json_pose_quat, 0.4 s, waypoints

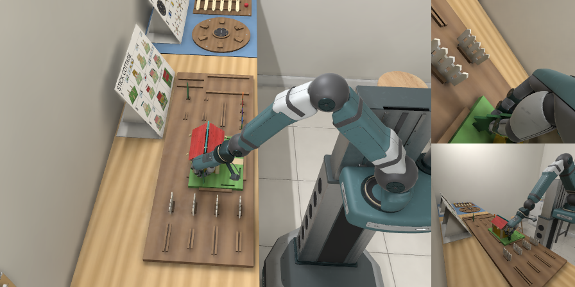R -82 -565 85, -21 -4 -98, 0 -100 4, 1, tips 15 39 125, 21 55 126, 4 55 125. Base. Camera 766 -486 1258, -65 -3 -76, -5 100 1
{"arm": {"position": [-0.082, -0.565, 0.085], "rotation": [0.019, 0.994, -0.001, -0.104], "gripper": 0.001, "thumb": [0.015, 0.039, 0.125], "index": [0.021, 0.055, 0.126], "middle": [0.004, 0.055, 0.125]}, "base": [0.000, 0.000, 0.000]}

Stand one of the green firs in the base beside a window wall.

{"arm": {"rotation": [0.020, 0.994, 0.000, -0.103], "gripper": 0.018, "thumb": [0.015, 0.030, 0.124], "index": [0.021, 0.064, 0.125], "middle": [0.004, 0.063, 0.125]}, "base": [0.000, 0.000, 0.001]}
